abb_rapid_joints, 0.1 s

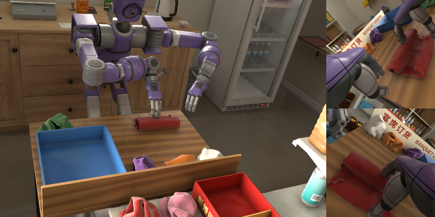R joints 115 8 -91 115 47 -103 106, 437 86 65, 0 0 -100, 100 -5 0, 89, tips 15 -5 124, 21 98 125, 4 99 125, -12 99 122. L joints 111 85 -86 119 99 -38 -19, 475 258 88, 13 -12 -98, -69 70 -18, 26, tips 15 -26 124, 21 -68 125, 4 -67 125, -13 -68 122. Torso joints 338. Base. Camera 1686 -533 927, -75 40 -52, 38 91 16
T_ROB_R: MoveAbsJ [114.9,7.7,-91.4,115.3,46.8,-103.3,106.1], vmax, fine, tool0;
T_ROB_R: g_MoveTo 88.7;
T_ROB_R: Set_thumb [15.3,-5.1,124.5];
T_ROB_R: Set_index [20.9,98.3,125.4];
T_ROB_R: Set_middle [3.9,98.9,124.8];
T_ROB_R: Set_ring [-12.4,99.2,121.9];
T_ROB_L: MoveAbsJ [111.1,85.4,-85.9,119.0,99.2,-38.3,-18.5], vmax, fine, tool0;
T_ROB_L: g_MoveTo 26.4;
T_ROB_L: Set_thumb [14.9,-26.2,124.3];
T_ROB_L: Set_index [20.8,-67.7,125.2];
T_ROB_L: Set_middle [4.2,-67.4,125.1];
T_ROB_L: Set_ring [-12.6,-67.9,121.8];
Set_torso [338.1];
Set_base [0.0,0.0,0.0];

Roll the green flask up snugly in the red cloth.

T_ROB_R: MoveAbsJ [115.8,8.7,-90.2,113.9,47.6,-102.2,103.7], vmax, fine, tool0;
T_ROB_R: g_MoveTo 78.8;
T_ROB_R: Set_thumb [15.3,0.0,124.4];
T_ROB_R: Set_index [20.9,93.0,125.4];
T_ROB_R: Set_middle [3.9,92.6,125.3];
T_ROB_R: Set_ring [-12.4,95.3,121.9];
T_ROB_L: g_MoveTo 26.2;
T_ROB_L: Set_thumb [14.9,-26.3,124.3];
T_ROB_L: Set_middle [4.3,-67.2,125.2];
T_ROB_L: Set_ring [-12.8,-68.2,121.7];
Set_base [-0.1,0.1,0.0];
